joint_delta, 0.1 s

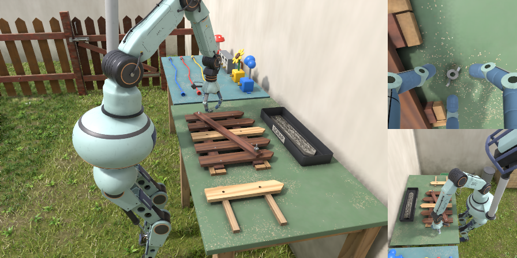R joints -32 40 108 -8 26 -10, 385 258 38, 0 1 -100, 66 75 0, 53, tips 0 -35 147, 30 17 146, -30 18 146. Torso joints 287. Base. Camera 64 -1003 673, 16 84 -51, 98 -18 0

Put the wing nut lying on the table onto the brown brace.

R501518498493483514491t500504500i495498500m504497500 B500500500
